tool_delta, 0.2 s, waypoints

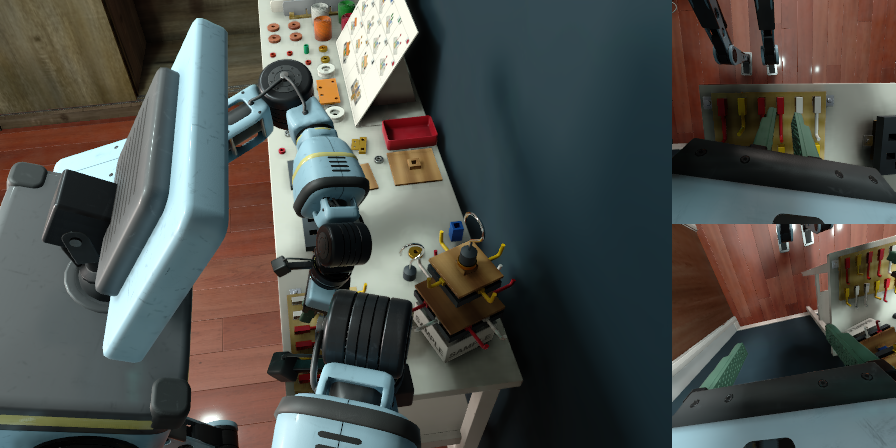R 13 655 266, 0 100 0, -13 0 99, 110. L -84 901 588, -34 94 4, 11 0 99, 23. Base. Camera 1837, -3 75 66, 100 3 0

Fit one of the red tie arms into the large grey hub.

R500500500 L500476502505496484500 B500500500
